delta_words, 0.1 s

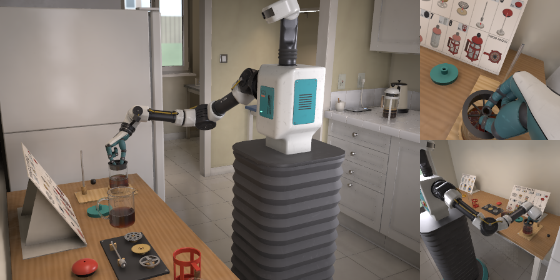R -390 553 1699, 17 92 -35, -90 -1 -44, 5, tips 15 33 124, 15 61 125, 7 45 65, -10 42 58, -22 41 52. Base. Camera 686, 0 26 97, 100 -1 0

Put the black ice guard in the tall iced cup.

R right 0 tipaway 0 close 5t500504499i501497499m500499501r500500500l500500500 B500500500
